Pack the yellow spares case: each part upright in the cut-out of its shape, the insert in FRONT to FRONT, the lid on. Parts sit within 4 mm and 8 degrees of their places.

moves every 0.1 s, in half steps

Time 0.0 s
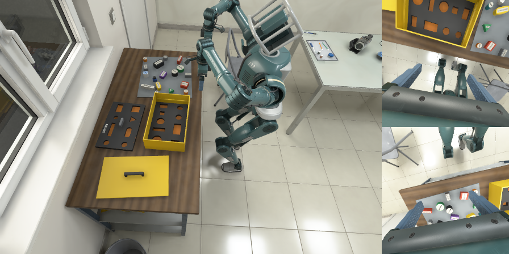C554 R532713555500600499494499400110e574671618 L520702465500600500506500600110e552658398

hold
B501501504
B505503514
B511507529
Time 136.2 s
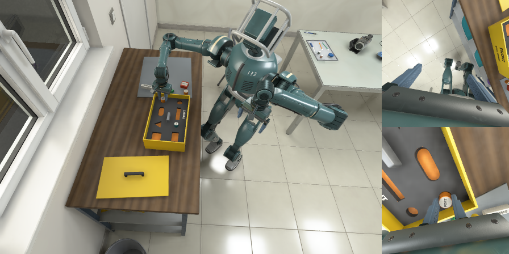C554 R465759483500600500405500532030e475704558 L574702396500600500430500572110e645666380

R500516500
R500514500
R500510500
hold
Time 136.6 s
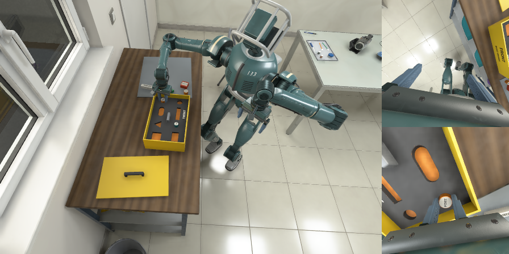C554 R465762483500600500405500532030e475704559 L574702396500600500430500572110e645666380

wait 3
R500500500500500500510
R500500500500500500508
hold
hold
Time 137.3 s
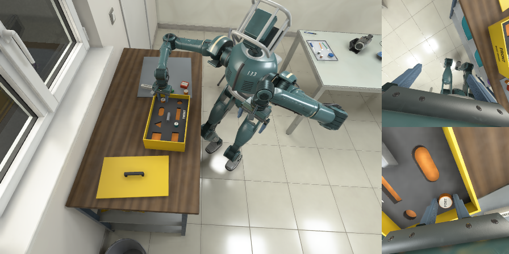C554 R465762483500600500405500532038e475704559 L574702396500600500430500572110e645666380

R500490500
R500474500
R502458505
R504452514500496500500
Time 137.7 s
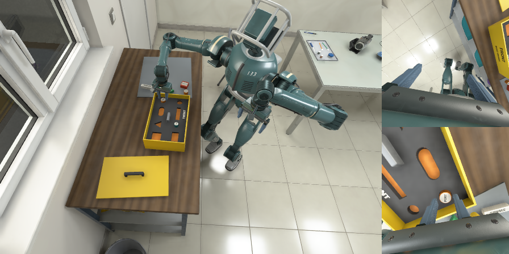C554 R465756484500600500405500531038e475703559 L574702396500600500430500572110e645666380

R508456524500492500500
R511468535500486500500
R515484549501482498500
R519498562501476498500
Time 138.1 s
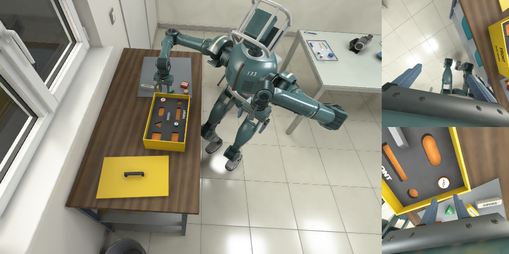C554 R468750493500600500402500520038e478701566 L574702396500600500430500572110e645666380

R524516576502472501514
R528530585502468501500
R529536583501470498500
R524538574500472500500
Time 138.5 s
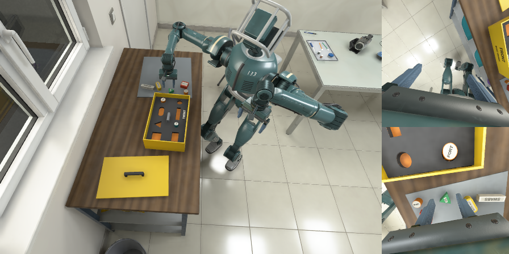C554 R473756510500600500400500498052e489698582 L574702396500600500430500572110e645666380

R518540557500478500500
R512542538501486498500
R507540522501492498500
R504534509
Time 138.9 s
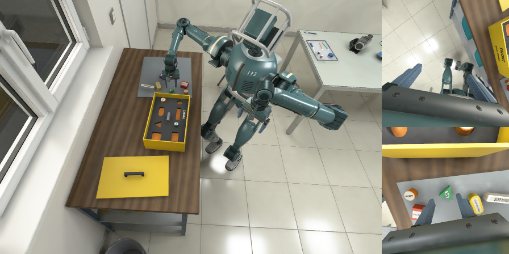C554 R476765518500600500401500488052e496696589 L574702396500600500430500572110e645666380

R501522503
hold
R498502499
hold
R500500500
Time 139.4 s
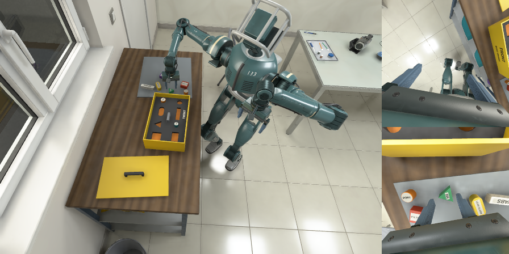C554 R476767518500600500401500488052e496696589 L574702396500600500430500572110e645666380

R500506500
R500518500
R500526500
R500530500
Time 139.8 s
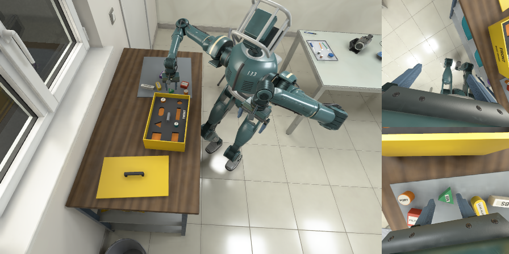C554 R476771518500600500401500488052e495696588 L574702396500600500430500572110e645666380

R500524500
R501516498497500501500
R500508500497500501493
R500504500500500500500
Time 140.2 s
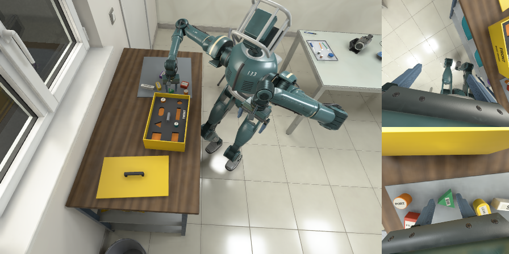C554 R476774518500600499401500488052e495696588 L574702396500600500430500572110e645666380

R500502500
hold
hold
hold
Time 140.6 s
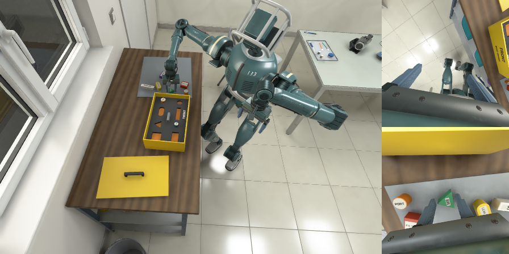C554 R476774518500600500401500488045e494697588 L574702396500600500430500572110e645666380

R500500500500500500493
hold
R500500500500500500493
hold
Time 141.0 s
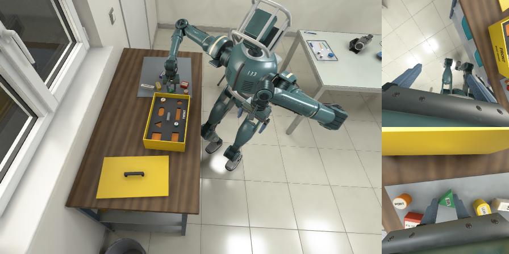C554 R476774518500600500401500488036e494697588 L574702396500600500430500572110e645666380

R500500500500500500493
hold
R500500500500500500493
R500500500500500500504
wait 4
R501484503
R502462501
R500440496500498500500
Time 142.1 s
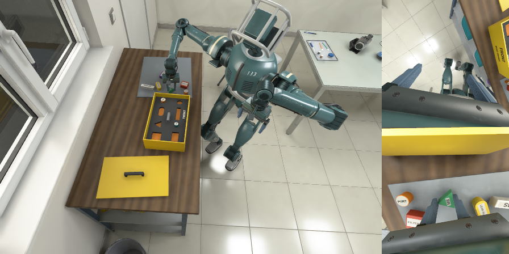C554 R476770518500600500401500488036e495696589 L574702396500600500430500572110e645666380

R498428487500496500500
R495426475500492500500
R493430462500488500500
R489442444500484500500
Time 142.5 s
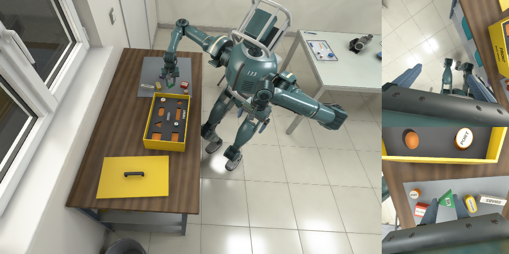C554 R475755513500600499402500483036e493696586 L574702396500600500430500572110e645666380

R486456427500478500500
R485474413502474501500e435514416 Le500500500
R484488401500470500500
R481494395499468502500
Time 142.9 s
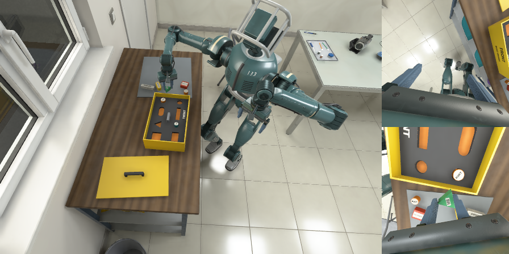C554 R472748495500600500407500464036e480699570 L574702396500600500430500572110e645666380

R482498393500468500500
R482500393499468502500
R482500396499468502500
R481502395499468502500
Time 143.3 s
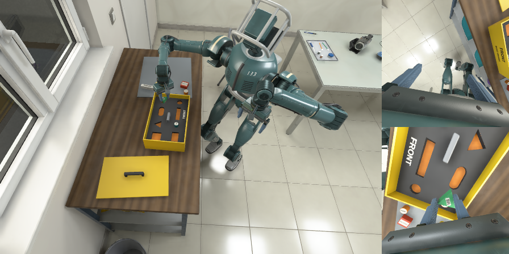C554 R468748472500600500418500443036e471702547 L574702396500600500430500572110e645666380

R482504396498470499500
R481508398498470499500
R482510405499472502500
R486512418499476502500
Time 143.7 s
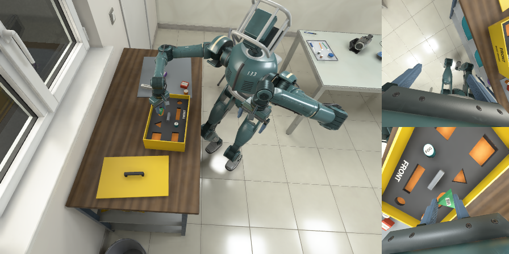C554 R464750450501600500432501426036e470703525 L574702396500600500430500572110e645666380

R488516433497480501500
R490524454497486501500
R493530471499490502500
R496528486
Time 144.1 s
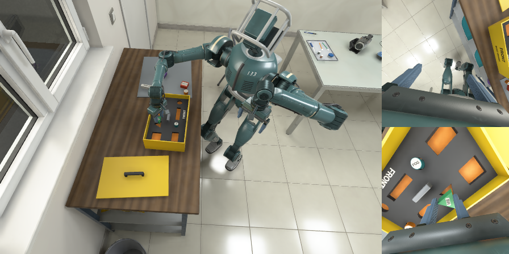C554 R462754439500600500442500419036e472705514 L574702396500600500430500572110e645666380

R499520497
hold
hold
R500500500
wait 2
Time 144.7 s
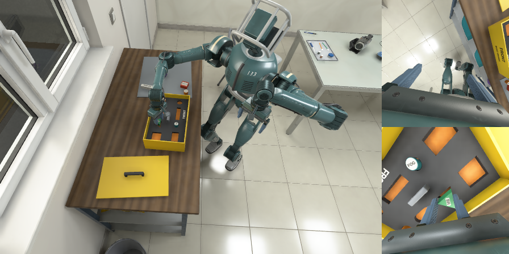C554 R462757439500600499442499419036e472706514 L574702396500600500430500572110e645666380

R502504501501500498500
R502508501
R502512501
R500514500
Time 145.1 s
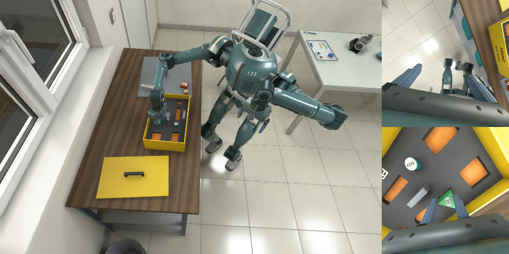C554 R462759439500600500442500419036e472706514 L574702396500600500430500572110e645666380

R500516500
R500516500
R500512500
R500510500
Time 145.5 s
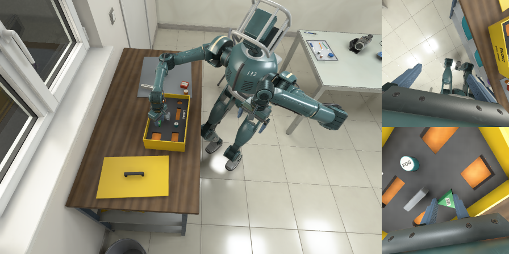C554 R462762439500600500442500419036e472708514 L574702396500600500430500572110e645666380

hold
hold
R500502500500500500510
R500502500500500500508
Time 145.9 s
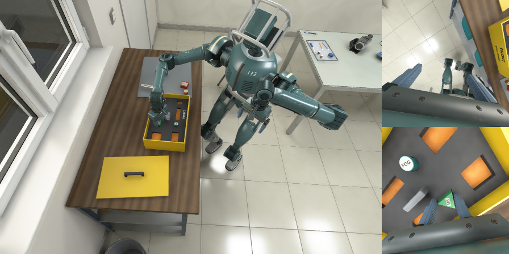C554 R462762439500600500442500419042e472708514 L574702396500600500430500572110e645666380

hold
hold
R500496500
R500482500
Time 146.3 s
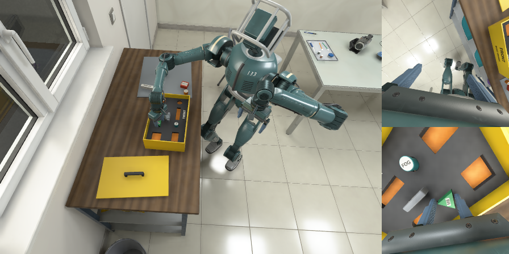C554 R462762439500600500442500419044e472708514 L574702396500600500430500572110e645666380

R501466503
R500452509
R500448521e493470521
R499454536500498500500
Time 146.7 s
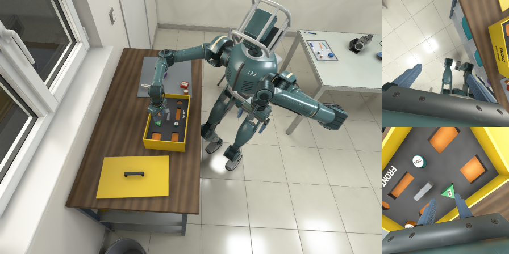C554 R462752442500600500442500418044e471704516 L574702396500600500430500572110e645666380

R497464553
R498476573501496498500
R497484591501494498530
R498496603500494500500
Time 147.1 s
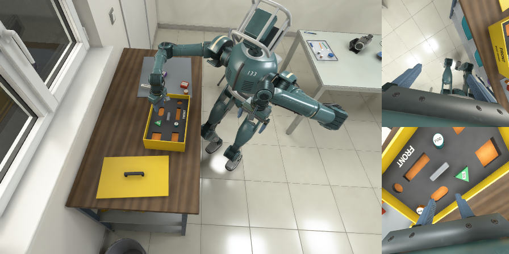C554 R462747459500600500445500417053e470701531 L574702396500600500430500572110e645666380

R496504606500494500500
R495508608
R495508608503494499500
R497510609503494499500
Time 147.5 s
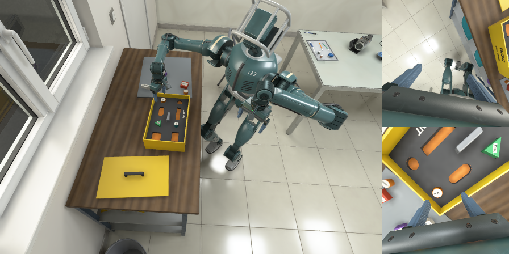C554 R461748482500600500449500414074e473701553 L574702396500600500430500572110e645666380

R498510607501494498500
R498508607500494500500
R496508606500494500500
R496508606500494500500
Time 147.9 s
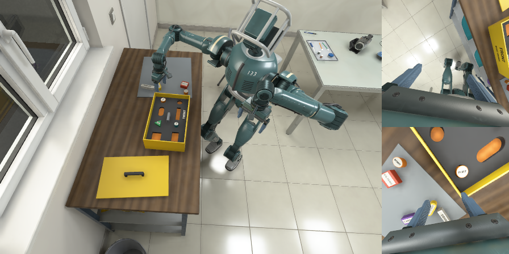C554 R460750505500600499452499412074e483699574 L574702396500600500430500572110e645666380

R497508609503494499500
R498508607503494499500
R496510606500496500500e571486567
R496512606500496500500e576486562
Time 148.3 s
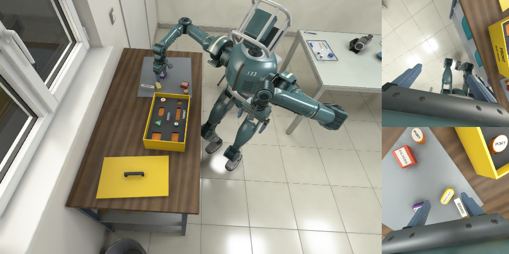C554 R460752529500600500456500410074e498695591 L574702396500600500430500572110e645666380

R496514606500494500500e574486552
R496518602500494500500e565486539
R495522595500496500500
R496526581500496500500
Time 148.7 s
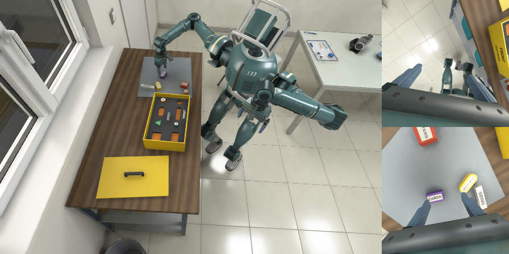C554 R459756548500600500459500409074e513692600 L574702396500600500430500572110e645666380

R497530566
R498536546503498499500
R499538529502498501500
R500536513500498500500
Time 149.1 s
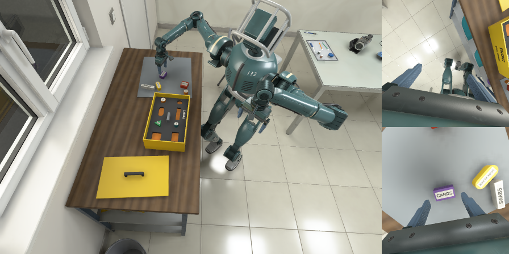C554 R459764559500600500461500408074e518691602 L574702396500600500430500572110e645666380

R500528504
R500514500
R500504500
hold
hold
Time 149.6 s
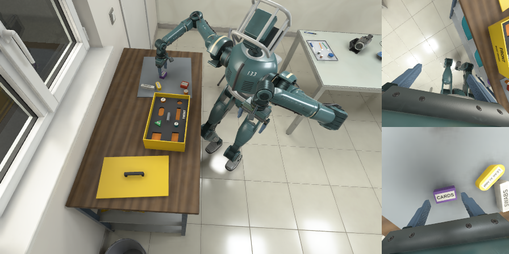C554 R459767559500600500461500408074e518691602 L574702396500600500430500572110e645666380

R500512500
R501524498
R501528498e494510499
R500526500
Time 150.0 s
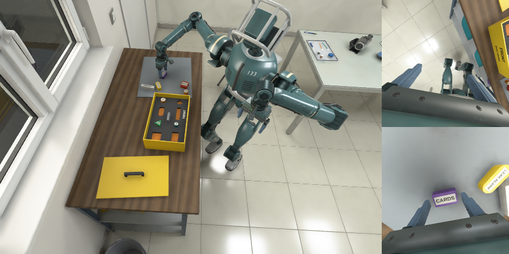C554 R459771559500600500461500408074e517691602 L574701396500600500430500572110e645665380

R500520500
R500512500500500500495
R500506500
R500502500502500501495
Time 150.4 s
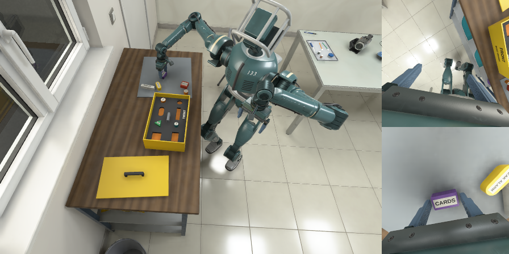C554 R459774559500600500461500408069e516692602 L574702396500600500430500572110e645665380

R500502500500500500495
R500500500500500500500
R500500500500500500495
hold
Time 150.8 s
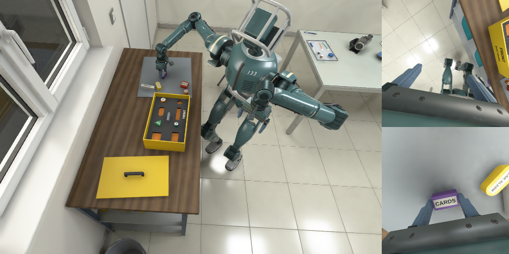C554 R459774559500600501461501408060e516692601 L574702396500600500430500572110e645665380

R500500500500500500495
hold
hold
R500482500500500500505
R501462498
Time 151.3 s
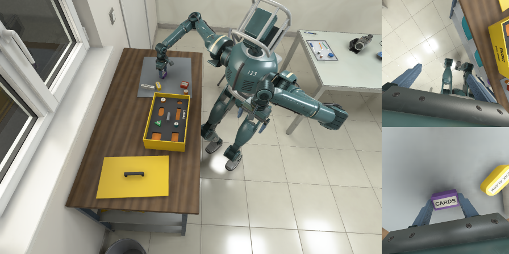C554 R459773559500600501461500408059e516692602 L574702396500600500430500572110e645665380

R502442492
R506430480
R509426462500498500500
R513432441500496500500e479510489
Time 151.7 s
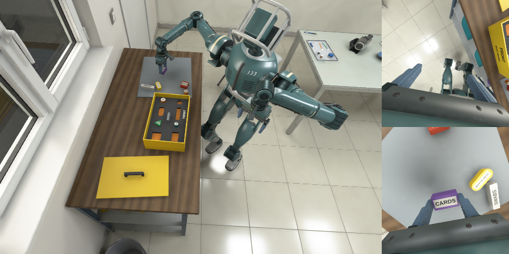C554 R460759555500600500462500408059e518691602 L574702396500600500430500572110e645665380

R515444420501494498500e458514480
R518458406501494498500e444516473
R518472397500494500500
R521484396500494500500
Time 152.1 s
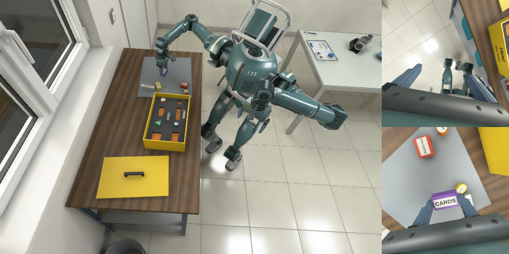C554 R463749535500600501466501406059e507694597 L574701396500600500430500572110e645666380

R522492394500492500500
R520496393500492500500
R520500393497494501500
R519500395497494501500
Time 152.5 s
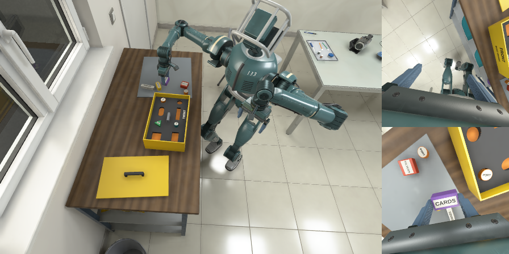C554 R468748512500600501471501404059e490697584 L574702396500600500430500572110e645666380

R520500393500494500500
R521500391500494500500
R521500391497492501500e447510402
R520498393497492501500
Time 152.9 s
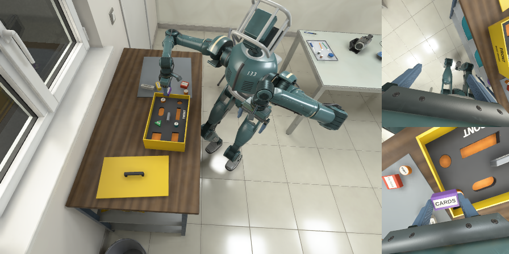C554 R472748491500600501475501403059e477701563 L574702396500600500430500572110e645666380

R519498395500494500500
R520500393500494500500
R521502391500494500500
R521500391497494501500
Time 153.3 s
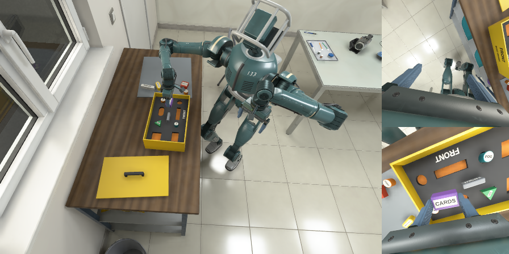C554 R477748465500600501480501402059e470703540 L574702396500600500430500572110e645666380

R521500391497492501500
R521500391498492499500
R520502393500494500500
R519504395499494502500
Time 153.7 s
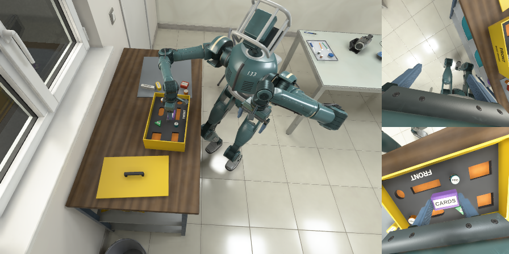C554 R481748442501600501485501401059e471703516 L574702396500600500430500572110e645666380

R520508398497492501500
R517510407
R514512422498496499500
R510516438500496500500
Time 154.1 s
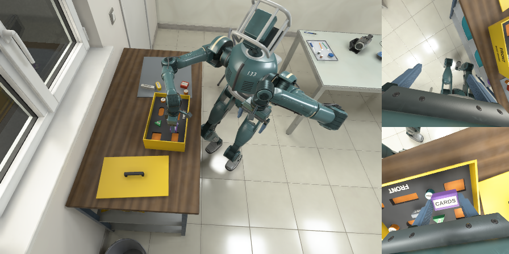C554 R485750422501600500489500401059e478703497 L574702396500600500430500572110e645666380

R506524458499496502500
R504530475
R501526489
R499518497
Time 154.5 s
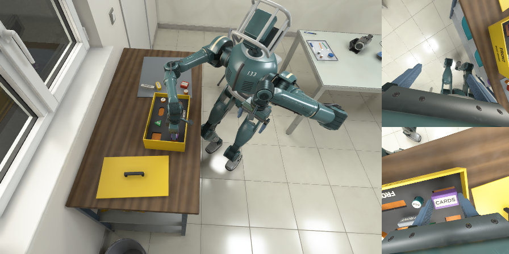C554 R486756415500600500491500400059e481705491 L574702396500600500430500572110e645666380

R498508499
hold
hold
hold
R501500503501500498500
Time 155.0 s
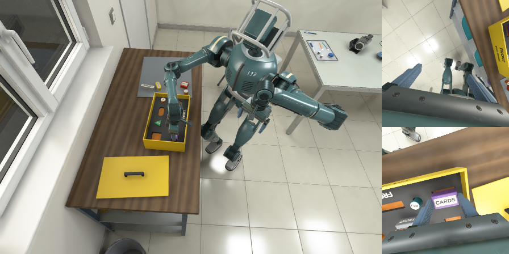C554 R486757415500600500491500400059e481706491 L574702396500600500430500572110e645666380

R501502503
R501506503
R502510501
R500512500
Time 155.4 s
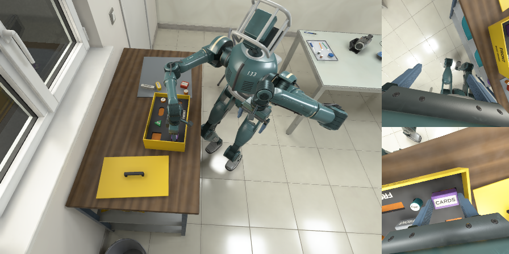C554 R486759416500600500491500400059e481706491 L574702396500600500430500572110e645666380

R500514500
R500514500
R500510500
hold
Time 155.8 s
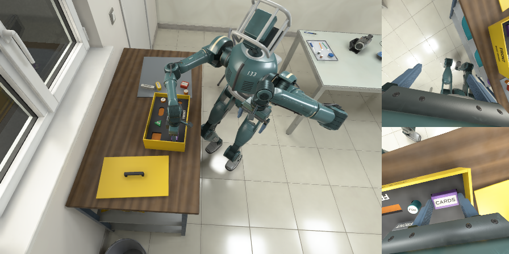C554 R486761416500600500491500400059e481708491 L574702396500600500430500572110e645666380

hold
R500502500500500500510
R500502500500500500508
R500500500
hold
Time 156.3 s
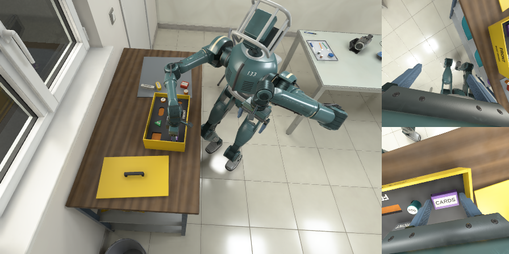C554 R486761416500600500491500400067e481708491 L574702396500600500430500572110e645666380

R499490502
R498474504
R493466514
R484470535
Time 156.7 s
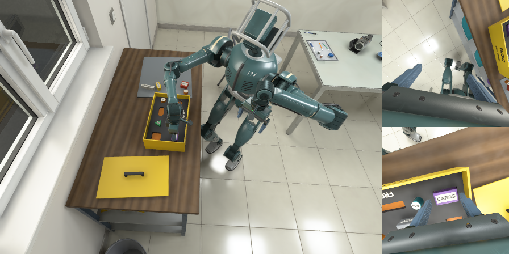C554 R486757417500600500491500400067e480706492 L574702396500600500430500572110e645666380

R473478556500502500500
R464482576
R458486589501504498495
R454492596501504498500
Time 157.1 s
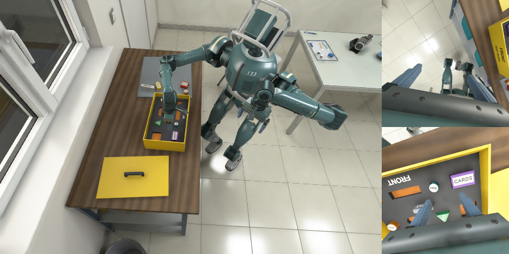C554 R478752432500600500489500401067e473704508 L574702396500600500430500572110e645666380

R452496599500504500495
R452498604500504500495
R452498604
R451500601502504501495
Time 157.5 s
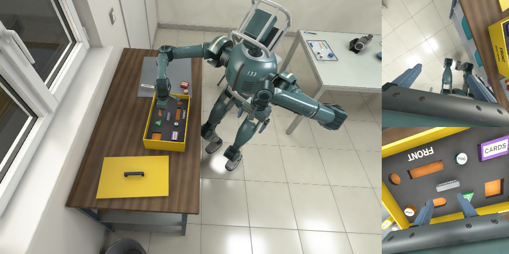C554 R468752454501600499486499401057e470704530 L574702396500600500430500572110e645666380

R452500599502504501500
R451500601503504499495
R451500603501504498500
R451500601500504500495
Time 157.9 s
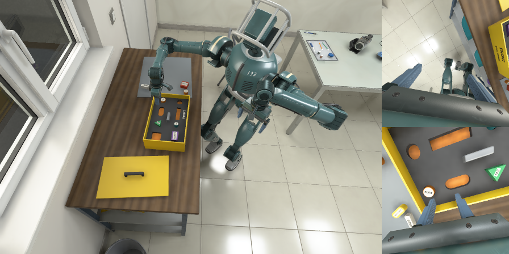C554 R458752476501600500483500401047e472703550 L574702396500600500430500572110e645666380

R451500601500504500500
R452500599502504501495
R451504603502504501500
R452506599500504500500
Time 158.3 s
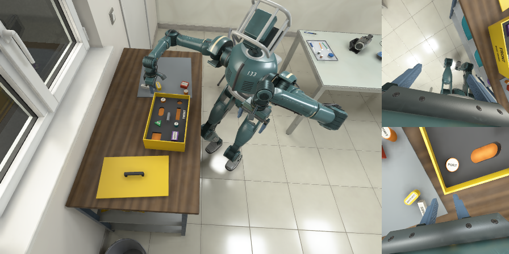C554 R447752498500600500481500402037e479702567 L574702396500600500430500572110e645666380

R453510597500504500500
R454516596
R458524584500502500500
R466532568500504500500
